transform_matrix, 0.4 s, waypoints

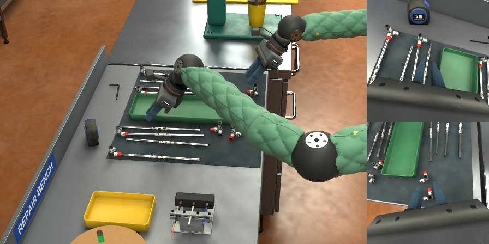R 902 427 947, 29 55 -78, 88 -47 0, 27. L 949 790 940, 42 44 -79, 73 -69 0, 17. Camera -308 1536 1990, 66 -46 -60, -59 -80 -5
right matrix: 0.372 0.880 0.295 0.902 0.686 -0.474 0.551 0.427 0.625 -0.003 -0.780 0.947; gripper: 0.027
left matrix: 0.546 0.727 0.417 0.949 0.577 -0.687 0.442 0.790 0.608 -0.001 -0.794 0.940; gripper: 0.017

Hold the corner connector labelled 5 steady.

right matrix: 0.377 0.875 0.305 0.900 0.682 -0.485 0.547 0.429 0.626 0.001 -0.780 0.901
left matrix: 0.546 0.727 0.417 0.953 0.577 -0.687 0.442 0.788 0.608 -0.001 -0.794 0.897; gripper: 0.021
